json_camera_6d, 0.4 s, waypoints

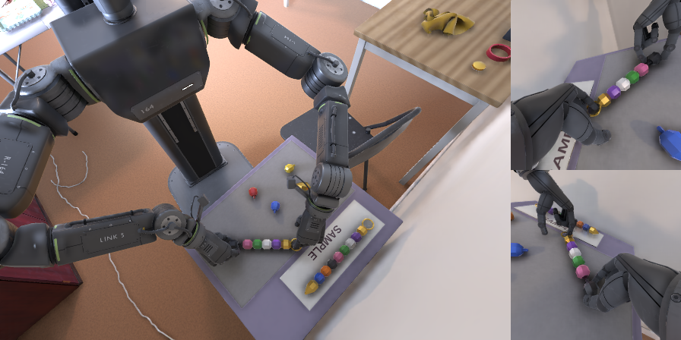R -60 200 684, 34 20 92, 66 64 -39, 12, tips 13 21 104, 13 55 105, 6 37 53, -8 34 48, -18 34 43. L 109 170 682, -15 36 92, 18 -91 38, 26, tips 13 -12 105, 13 -66 106, 5 -37 62, -9 -34 55, -18 -33 50. Base. Camera 711, -9 -45 -89
{"right": {"position": [-0.060, 0.200, 0.684], "rotation": [0.668, -0.740, -0.085, 0.661, 0.641, -0.390], "gripper": 0.012, "thumb": [0.013, 0.021, 0.104], "index": [0.013, 0.055, 0.105], "middle": [0.006, 0.037, 0.053], "ring": [-0.008, 0.034, 0.048], "little": [-0.018, 0.034, 0.043]}, "left": {"position": [0.109, 0.170, 0.682], "rotation": [-0.973, -0.220, -0.068, 0.179, -0.908, 0.379], "gripper": 0.026, "thumb": [0.013, -0.012, 0.105], "index": [0.013, -0.066, 0.106], "middle": [0.005, -0.037, 0.062], "ring": [-0.009, -0.034, 0.055], "little": [-0.018, -0.033, 0.050]}, "base": [0.000, 0.000, 0.000]}

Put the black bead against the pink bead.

{"right": {"position": [-0.053, 0.199, 0.685], "rotation": [0.706, -0.701, -0.101, 0.619, 0.680, -0.392], "gripper": 0.000, "thumb": [0.014, 0.034, 0.101], "index": [0.015, 0.042, 0.102], "middle": [0.006, 0.038, 0.052], "ring": [-0.009, 0.035, 0.047], "little": [-0.018, 0.034, 0.043]}, "left": {"position": [0.108, 0.171, 0.682], "rotation": [-0.976, -0.206, -0.070, 0.164, -0.909, 0.383], "gripper": 0.027, "thumb": [0.013, -0.012, 0.105], "index": [0.013, -0.067, 0.106], "middle": [0.005, -0.037, 0.062], "ring": [-0.009, -0.035, 0.055], "little": [-0.018, -0.033, 0.050]}, "base": [0.000, 0.001, 0.000]}
